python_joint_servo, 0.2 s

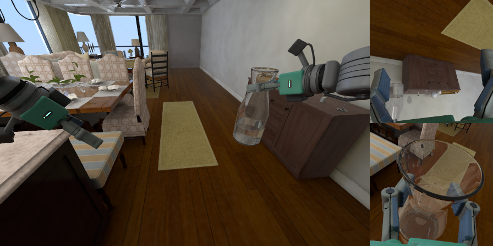R joints 146 55 45 122 55 23 68, 574 -236 280, 81 47 -35, 50 -87 -1, 53. L joints 170 42 20 128 -50 -33 3, 443 247 194, 40 -34 -85, 65 76 1, 116. Torso joints 299. Base. Head 0 30. Camera 136 -9 407, 86 0 -51, 0 -100 -1
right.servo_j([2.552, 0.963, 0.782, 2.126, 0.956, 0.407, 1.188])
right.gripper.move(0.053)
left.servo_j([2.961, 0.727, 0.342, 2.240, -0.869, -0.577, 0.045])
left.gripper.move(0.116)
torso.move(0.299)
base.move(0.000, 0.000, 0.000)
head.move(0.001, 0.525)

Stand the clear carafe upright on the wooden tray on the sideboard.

right.servo_j([2.551, 0.960, 0.779, 2.120, 0.962, 0.403, 1.185])
right.gripper.move(0.044)
left.servo_j([2.953, 0.724, 0.345, 2.234, -0.868, -0.576, 0.044])
base.move(0.003, 0.001, -0.002)
